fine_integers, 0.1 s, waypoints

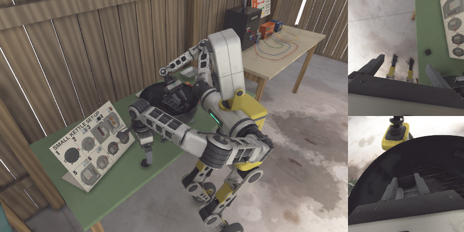R 98 -371 960, -26 71 -66, 94 34 0, 44. L 465 34 1093, 0 0 -100, 0 -100 0, 110. Base. Camera 601 628 1773, -31 -70 -64, -91 41 0
9834,-37149,95963,-13572,-19426,-6144,4429,46453,3383,109260,31398,6,25,11000,0,0,0

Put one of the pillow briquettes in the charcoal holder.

9824,-37166,90974,-13557,-19431,-6137,3442,46437,3353,109260,31403,6,21,11000,-57,8,-5
